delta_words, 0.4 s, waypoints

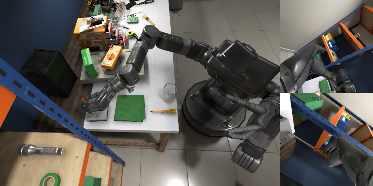R -271 582 306, -98 18 5, -4 10 -99, 15, tips 15 30 124, 20 60 125, 4 60 124, -12 59 121, -28 57 110. L 253 481 194, -97 -5 22, 22 -8 97, 96, tips 15 12 123, 21 -106 124, 4 -106 125, -13 -107 122, -28 -104 102. Camera 1530, -6 86 51, 100 7 0

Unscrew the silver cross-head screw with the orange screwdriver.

R down 5 away 4 ccw 23 close 14t505543478i499470484m501491496r501495498 L left 1 tipaway 0
